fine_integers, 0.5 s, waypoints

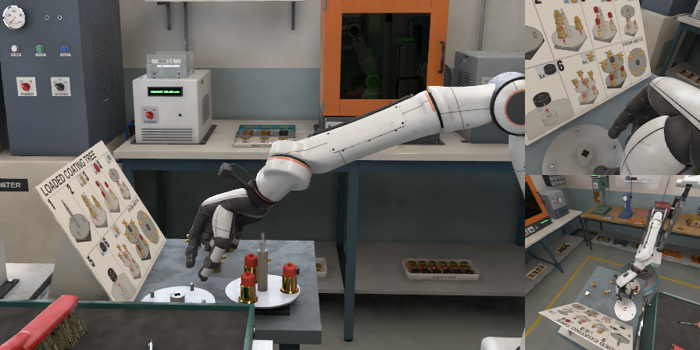R 773 -57 79, 39 24 -89, 52 -85 0, 27, tips 21 33 176, 21 101 178, 9 62 105, -14 58 94, -30 55 85. Base. Camera 567 1136 588, 6 -96 -26, -100 -6 0
77308,-5728,7865,-28256,-7935,-6760,2732,2096,3269,17629,2147,10078,17816,894,6184,10544,-1378,5753,9396,-2992,5520,8479,0,0,0

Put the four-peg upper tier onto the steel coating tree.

81127,-4232,2375,-28349,-7862,-6775,2720,2112,3349,17631,2143,9988,17742,873,6137,10560,-1381,5758,9391,-2967,5568,8440,11,-15,0
